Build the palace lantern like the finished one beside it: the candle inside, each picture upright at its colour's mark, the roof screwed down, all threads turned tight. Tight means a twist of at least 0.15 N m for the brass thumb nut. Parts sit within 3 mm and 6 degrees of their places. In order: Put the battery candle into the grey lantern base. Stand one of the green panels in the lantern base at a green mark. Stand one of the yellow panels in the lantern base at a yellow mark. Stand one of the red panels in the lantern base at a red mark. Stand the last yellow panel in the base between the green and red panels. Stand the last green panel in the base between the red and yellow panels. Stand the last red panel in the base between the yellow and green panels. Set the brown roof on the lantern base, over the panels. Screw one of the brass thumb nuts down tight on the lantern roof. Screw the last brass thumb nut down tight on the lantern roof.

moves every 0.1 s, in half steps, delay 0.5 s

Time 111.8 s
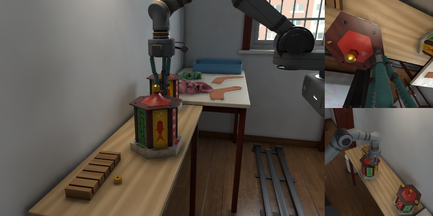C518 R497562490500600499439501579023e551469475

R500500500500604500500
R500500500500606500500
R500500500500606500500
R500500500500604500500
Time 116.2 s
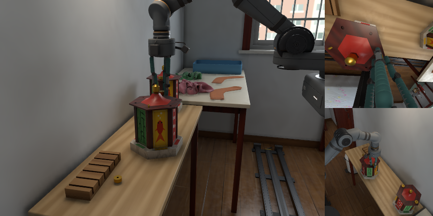C518 R497562490500600499425500566035e552469476

R500500502500426500500
R500500500500454500500
R500500500500478500500
hold
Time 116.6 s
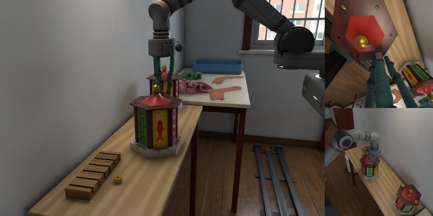C518 R497562490500600499400500492035e552470478

hold
hold
R500500502500502500493
hold
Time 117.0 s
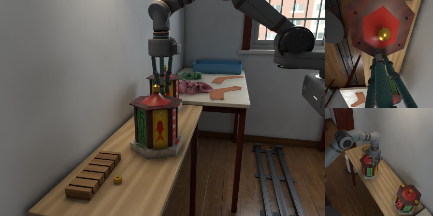C518 R497562489500600499416500446024e552470478

hold
R500500502500544500500
R500500502500590500500
R500500502500606500500
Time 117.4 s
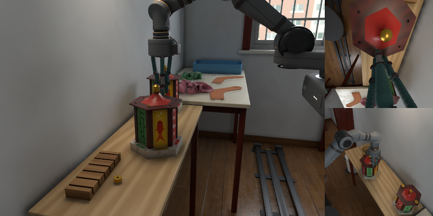C518 R497562489500600499416500446023e552470478

R500500502500608500500
R502500502500608500500
R502500502500608500500
R502500502500608498500
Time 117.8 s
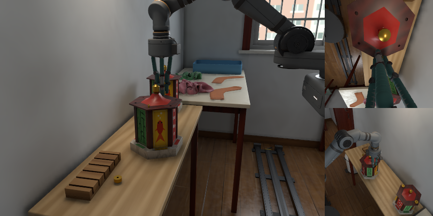C518 R497562489500600499406500466023e552470478

R502500502500608498500
R502500500500608500500
R502500500500608500500
R502500500500610500504
